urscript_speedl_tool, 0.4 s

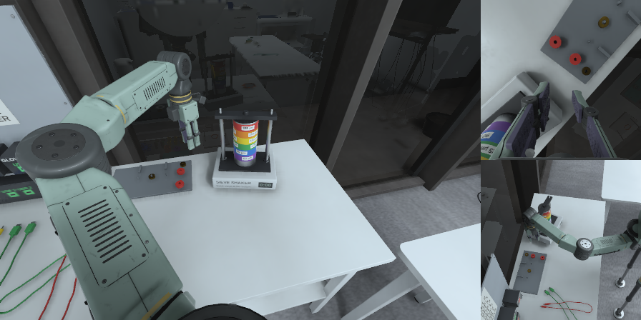R -176 429 581, 0 100 -1, -74 1 67, 34. Base. Head -12 42. Camera 1354, 0 67 74, 100 0 0

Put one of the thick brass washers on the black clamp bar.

speedl(in_tool([0.014, 0.126, 0.160, -0.01, -0.01, -0.53]), a=5)
rq_move(184)
set_base([0.000, 0.000, 0.000])
set_head([0.00, 0.00])
